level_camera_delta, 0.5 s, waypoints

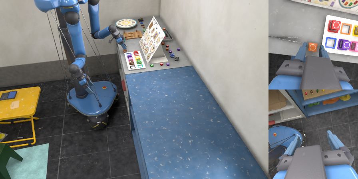R -388 1111 1385, 43 90 6, 14 0 -99, 94. L -135 1052 1934, 44 90 6, 14 0 -99, 46. Base. Camera 1884, -3 63 77, 100 4 0

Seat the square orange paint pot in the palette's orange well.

R500500500 L499523500500501500460 B500500500
